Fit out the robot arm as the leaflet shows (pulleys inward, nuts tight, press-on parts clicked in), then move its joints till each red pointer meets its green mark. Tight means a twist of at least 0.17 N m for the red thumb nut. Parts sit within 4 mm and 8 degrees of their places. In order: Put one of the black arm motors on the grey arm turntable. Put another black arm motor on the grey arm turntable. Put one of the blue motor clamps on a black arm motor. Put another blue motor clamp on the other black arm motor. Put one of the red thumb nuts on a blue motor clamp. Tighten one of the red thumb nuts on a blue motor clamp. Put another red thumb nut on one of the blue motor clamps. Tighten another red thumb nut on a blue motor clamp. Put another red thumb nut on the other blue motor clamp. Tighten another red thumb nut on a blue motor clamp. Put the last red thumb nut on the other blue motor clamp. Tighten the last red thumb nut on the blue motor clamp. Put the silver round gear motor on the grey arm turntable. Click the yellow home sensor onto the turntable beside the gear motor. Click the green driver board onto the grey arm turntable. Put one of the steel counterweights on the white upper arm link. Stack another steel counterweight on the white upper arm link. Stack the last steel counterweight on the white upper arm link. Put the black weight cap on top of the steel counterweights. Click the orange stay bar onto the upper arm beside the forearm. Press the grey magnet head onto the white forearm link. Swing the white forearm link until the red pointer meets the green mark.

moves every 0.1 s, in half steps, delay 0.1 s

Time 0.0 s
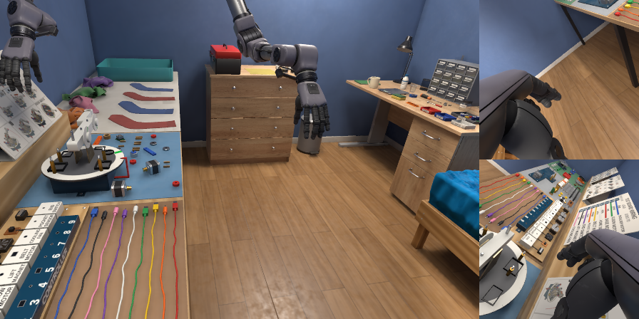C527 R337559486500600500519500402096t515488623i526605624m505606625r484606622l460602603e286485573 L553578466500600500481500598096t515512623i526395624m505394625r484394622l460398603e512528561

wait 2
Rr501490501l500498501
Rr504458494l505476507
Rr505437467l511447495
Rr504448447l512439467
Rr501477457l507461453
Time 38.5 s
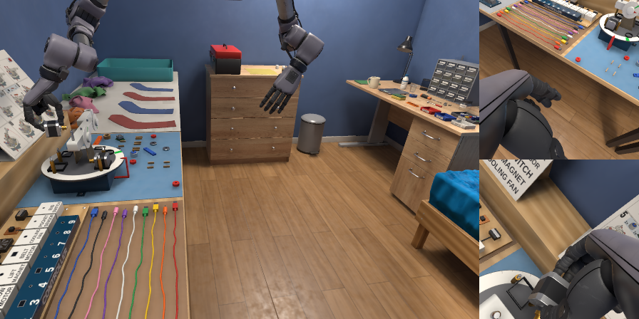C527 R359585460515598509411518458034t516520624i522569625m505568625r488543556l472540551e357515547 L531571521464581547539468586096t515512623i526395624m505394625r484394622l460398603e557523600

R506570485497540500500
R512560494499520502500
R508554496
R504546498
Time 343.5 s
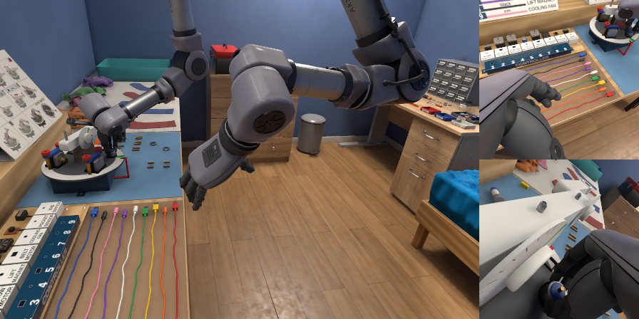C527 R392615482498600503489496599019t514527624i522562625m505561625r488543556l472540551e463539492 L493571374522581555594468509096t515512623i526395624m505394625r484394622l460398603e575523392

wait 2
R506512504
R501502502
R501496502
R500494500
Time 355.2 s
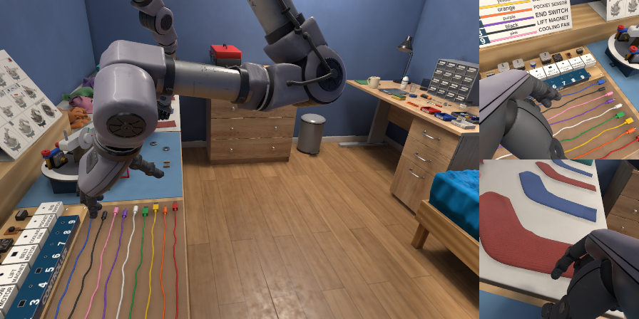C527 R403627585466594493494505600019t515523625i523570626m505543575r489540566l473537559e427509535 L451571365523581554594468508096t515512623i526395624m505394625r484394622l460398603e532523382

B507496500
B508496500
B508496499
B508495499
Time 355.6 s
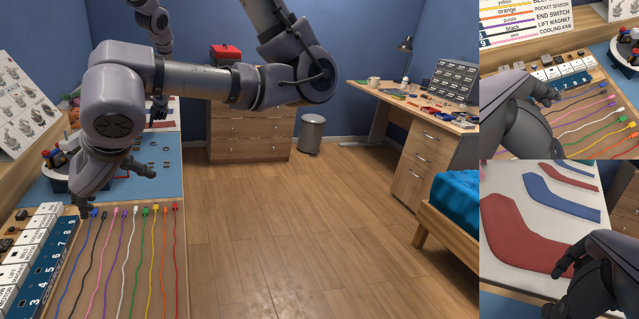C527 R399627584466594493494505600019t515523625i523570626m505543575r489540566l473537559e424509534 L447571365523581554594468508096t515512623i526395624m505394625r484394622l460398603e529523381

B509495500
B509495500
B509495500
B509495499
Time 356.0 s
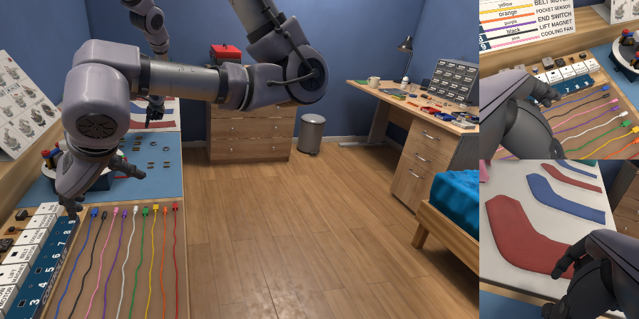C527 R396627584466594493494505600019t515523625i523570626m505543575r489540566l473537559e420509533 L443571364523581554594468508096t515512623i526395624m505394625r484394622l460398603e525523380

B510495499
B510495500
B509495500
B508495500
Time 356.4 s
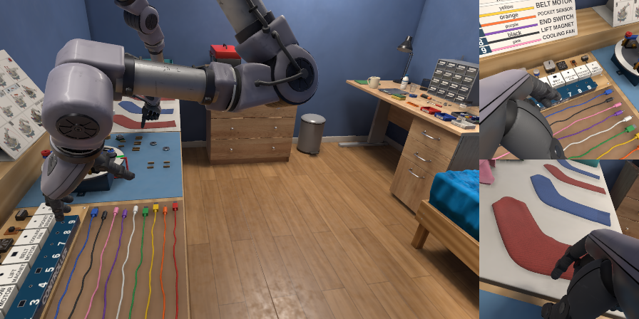C527 R391627583466594493494505600019t515523625i523570626m505543575r489540566l473537559e415509532 L438571363523581554594468508096t515512623i526395624m505394625r484394622l460398603e520523379

B508495500
B509495499
B508495499
B507496500
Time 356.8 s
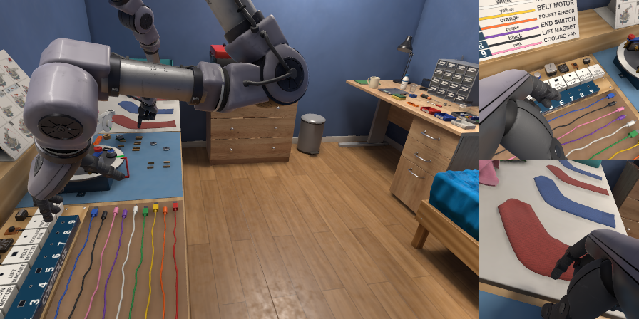C527 R387627582466594493495505600019t515523625i523570626m505543575r489540566l473537559e411509531 L433571362523581554594468508096t515512623i526395624m505394625r484394622l460398603e515523378

B507496500
B507496500
B506496500
B505497500
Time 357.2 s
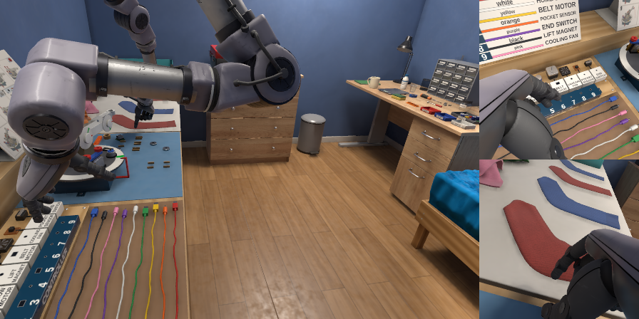C527 R383627581466594493495505600019t515523625i523570626m505543575r489540566l473537559e407509531 L430571361523581554594468508096t515512623i526395624m505394625r484394622l460398603e512523378

B505498499
B504498499
B503498500
B502499500
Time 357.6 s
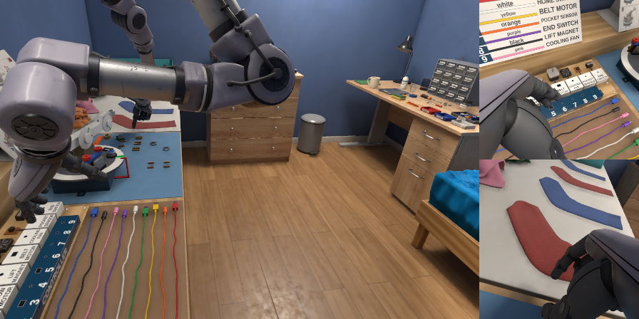C527 R382627581466594493495505600019t515523625i523570626m505543575r489540566l473537559e405509530 L428571361523581554594468508096t515512623i526395624m505394625r484394622l460398603e509523377

B502499500
hold
hold
hold
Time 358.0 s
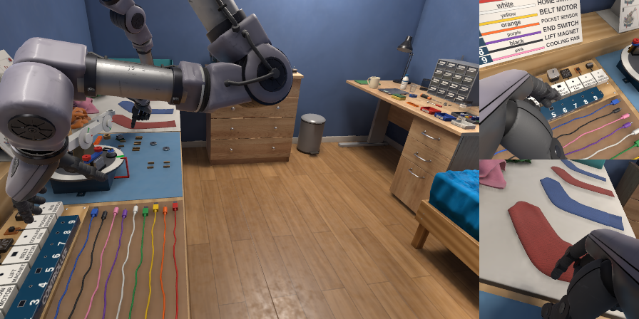C527 R381627581466594493495505600019t515523625i523570626m505543575r489540566l473537559e404509530 L427571361523581554594468508096t515512623i526395624m505394625r484394622l460398603e508523377

hold
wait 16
B499499500
B494495500
B486489500
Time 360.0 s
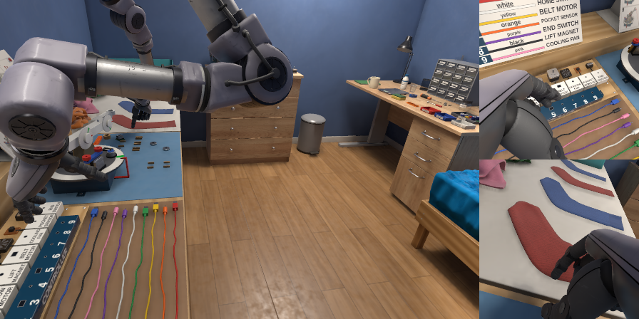C527 R381627581466594493495505600019t515523625i523570626m505543575r489540566l473537559e404509530 L427571361523581554594468508096t515512623i526395624m505394625r484394622l460398603e508523377

B477482501
B469476501
B462470501
B456465501
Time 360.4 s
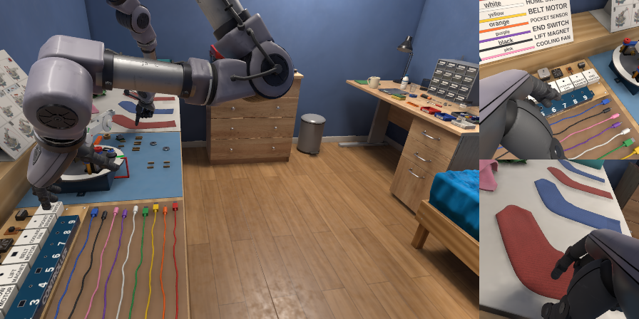C527 R383628592466594493495505600019t515523625i523570626m505543575r489540566l473537559e406509542 L429571372523581554594468508096t515512623i526395624m505394625r484394622l460398603e511523389

B453463501
B450461501
B449460501
B449459501
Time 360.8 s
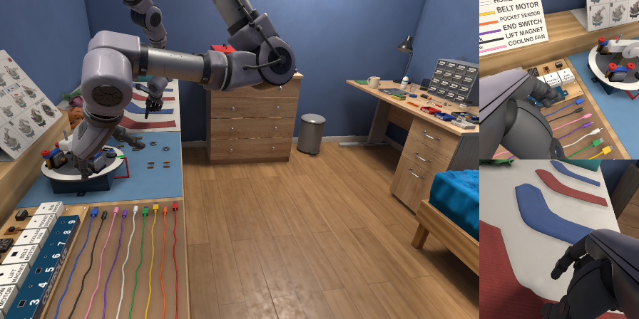C527 R388627618466594493494505600019t515523625i523570626m505543575r489540566l473537559e411509567 L435571398523581554594468508096t515512623i526395624m505394625r484394622l460398603e516523415

B452462501
B455465501
B461469501
B467473501
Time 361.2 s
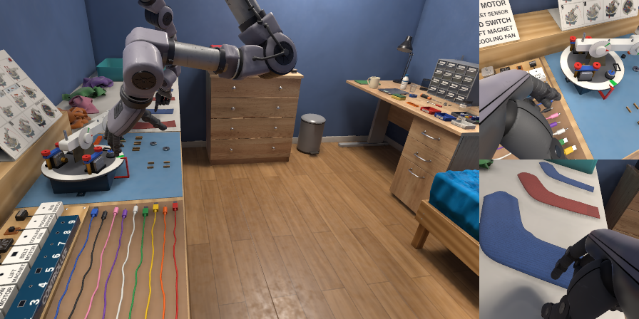C527 R392627645466594493494505600019t515523625i523570626m505543575r489540566l473537559e416509595 L440571426523581554594468508096t515512623i526395624m505394625r484394622l460398603e522523442

B474479501
B482486500
B491493500
hold
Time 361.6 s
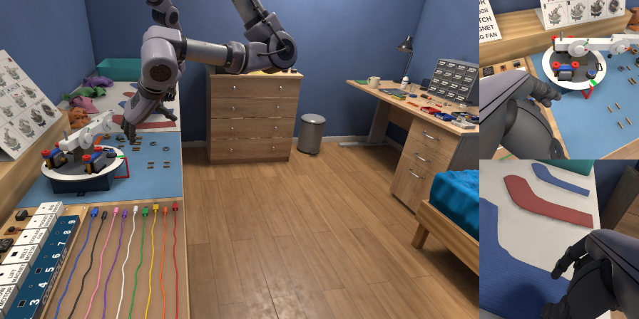C527 R395627661467594493494505600019t515523625i523570626m505543575r489540566l473537559e419509610 L443571441523581554594468509096t515512623i526395624m505394625r484394622l460398603e525523458

hold
hold
hold
hold
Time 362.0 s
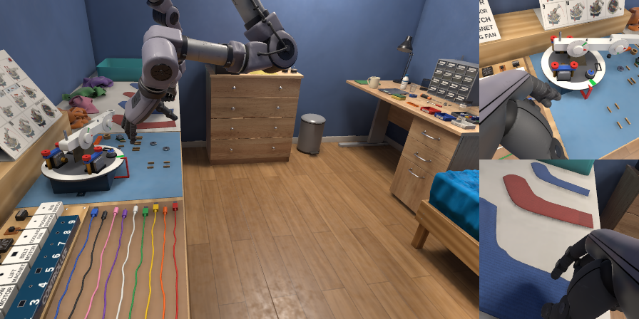C527 R395627661467594493494505600019t515523625i523570626m505543575r489540566l473537559e419509610 L443571441523581554594468509096t515512623i526395624m505394625r484394622l460398603e525523458

hold
R512504477496510506500
R524506450495522513500
R526504425495532518500
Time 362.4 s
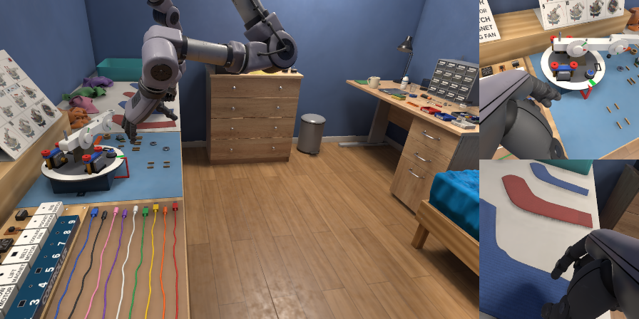C527 R395627659465593493497506600019t515523625i523570626m505543575r489540566l473537559e421509610 L443571441523581555594468509096t515512623i526395624m505394625r484394622l460398603e525523458

R517496414495538519500
R502488410496544517500
R488482407498548514500
R474480400499558512500
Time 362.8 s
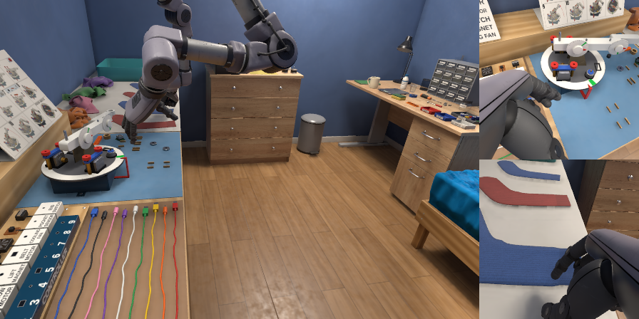C527 R399626642452588501524511597019t515523625i523570626m505543575r489540566l473537559e435507605 L444571441523581554594468509096t515512623i526395624m505394625r484394622l460398603e525523458

R461478397501566506500
R452478396498570501500
R448480403497572499500
R444480409497572497500
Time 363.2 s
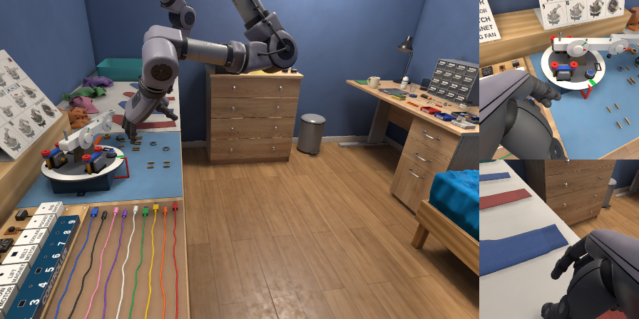C527 R392622621455586523565514575019t515523625i523570626m505543575r489540566l473537559e438510600 L443571441523581554594468509096t515512623i526395624m505394625r484394622l460398603e525523458

R442482414495572493500
R441484421492570492500
R439484422489572494500
R442484427487570495500
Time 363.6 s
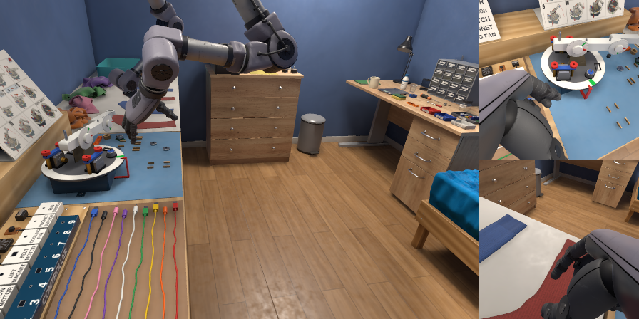C527 R383618604473589537592514536019t515523625i523570626m505543575r489540566l473537559e423520598 L444571441523581554594468509096t515512623i526395624m505394625r484394622l460398603e525523458

R443486431485570496500
R442488432483570496500
R441488434479572498500
R440492439477570502500
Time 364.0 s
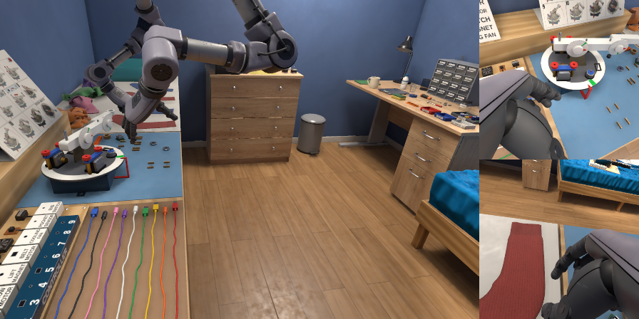C527 R371615585498594534597511477019t515523625i523570626m505543575r489540566l473537559e402520603 L443571441523581554594468509096t515512623i526395624m505394625r484394622l460398603e525523458

R439498442476570504500
R437504447475568509500
R431510452473568514500
R423518460475568518500
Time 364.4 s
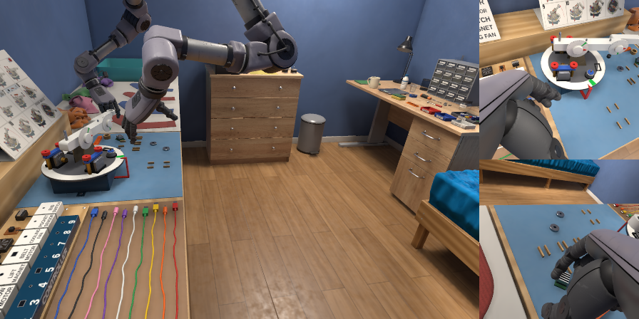C527 R359615571508598515572505431019t515523625i523570626m505543575r489540566l473537559e387514609 L443571441523581554594468509096t515512623i526395624m505394625r484394622l460398603e525523458

R417524466477568521500
R413532475478564525500
R414536488482556523500
R430532494489544520500
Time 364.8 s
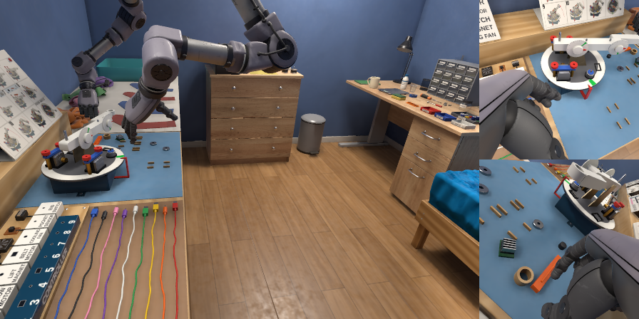C527 R344619563499600497536498407019t515523625i523570626m505543575r489540566l473537559e382513608 L443571441523581554594468509096t515512623i526395624m505394625r484394622l460398603e525523458

R449522498494530516500
R473512503497516508500
R488504503
R496502502501502502500
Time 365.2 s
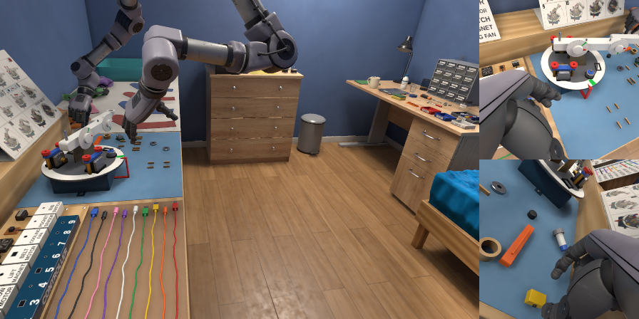C527 R330625561485599491509492401019t515523625i523570626m505543575r489540566l473537559e381516605 L443571441523581554594468509096t515512623i526395624m505394625r484394622l460398603e525523458

hold
R501500502
R501502502
R500516500
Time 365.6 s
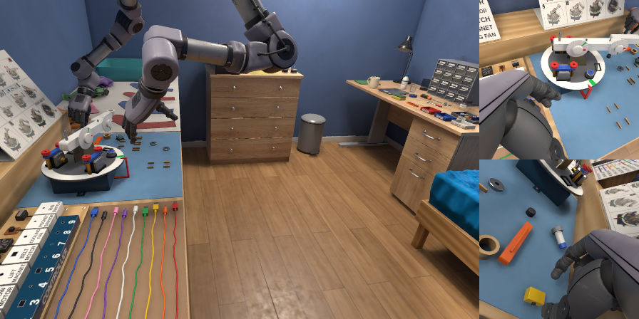C527 R330625561485598491507492401019t515523625i523570626m505543575r489540566l473537559e381516604 L443571441523581554594468509096t515512623i526395624m505394625r484394622l460398603e525523458

R500530500
R501534497
R500532500
R500526500
